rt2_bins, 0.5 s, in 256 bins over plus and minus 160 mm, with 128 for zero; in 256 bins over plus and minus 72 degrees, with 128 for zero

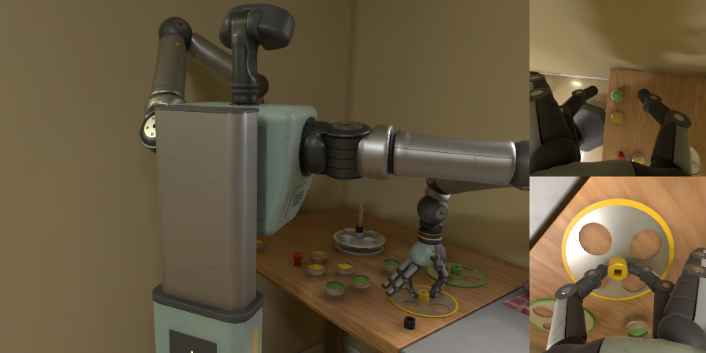R 322 -405 27, 0 1 -100, -44 90 0, 28, tips 0 -24 145, 23 100 132, 0 22 147, -23 98 133. L 498 276 300, 24 44 -87, 87 -49 0, 59, tips 0 40 145, 23 -101 131, 0 -38 147, -23 -102 129. Base. Camera -836 -468 582, 88 41 -22, 42 -91 1

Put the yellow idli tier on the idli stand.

0 128 128 128 128 128 128 234 128 137 127 128 121 134 128 117 126 128 121 134 128 128 128 128 128 128 134 128 128 128 128 128 128 128 128 128 128 128 128 128 128 128
